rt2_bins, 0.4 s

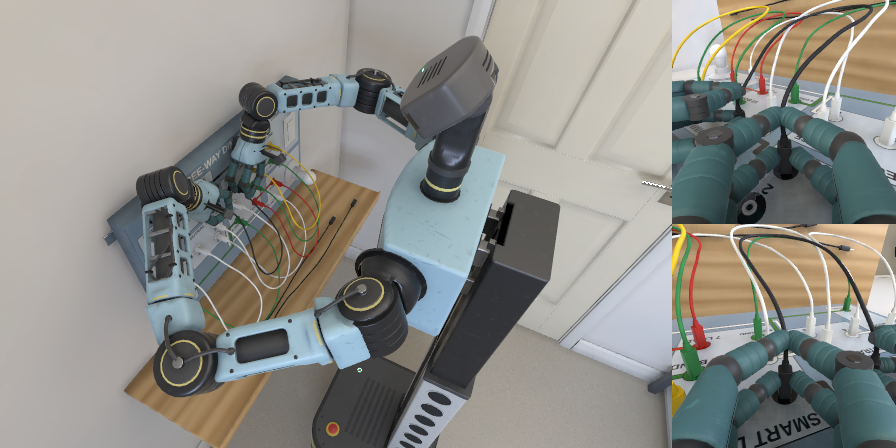R 496 -33 332, 7 34 -94, -2 94 34, 0, tips 19 -2 131, 19 7 132, -19 12 130, -19 -10 130. L 498 57 347, 6 -61 -79, 4 79 -61, 0, tips 19 3 131, 19 -7 132, -19 -10 130, -19 12 131. Base. Camera 2 545 1016, 26 -62 -74, -90 -43 5

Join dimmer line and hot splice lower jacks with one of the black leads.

0 119 128 127 128 128 128 255 128 128 128 128 128 128 128 128 128 128 128 128 123 128 127 128 128 128 255 128 128 128 128 128 128 128 128 128 128 128 128 129 128 128
